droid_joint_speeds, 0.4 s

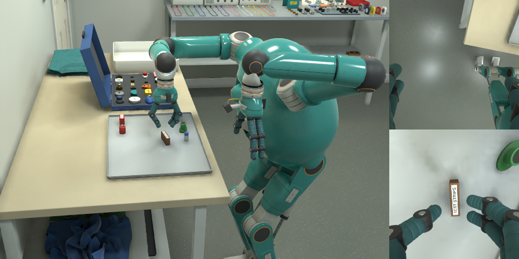R joints 106 35 -65 96 -90 98 79, 460 11 81, 0 0 -100, -100 -7 0, 32, tips 0 -25 145, 12 24 147, -12 24 147. L joints 73 128 -39 120 -56 90 -67, 325 425 211, 1 0 -100, 0 -100 0, 126, tips 0 75 145, 12 -74 147, -12 -74 147. Torso joints 419. Base. Camera 825 1433 827, -28 -84 -46, -95 30 4

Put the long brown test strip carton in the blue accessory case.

[-0.01, -0.03, -0.02, -0.01, -0.02, -0.02, 0.01, 0.75, 0.000, 0.000, 0.000, 0.000, 0.000, 0.000, 0.000, 0.000, 0.000, 0.00, 0.00, 0.00, 0.00, 0.00, 0.00, 0.00, 0.00, 0.000, 0.000, 0.000, 0.000, 0.000, 0.000, 0.000, 0.000, 0.000, 0.000, 0.000, 0.000, 0.000]
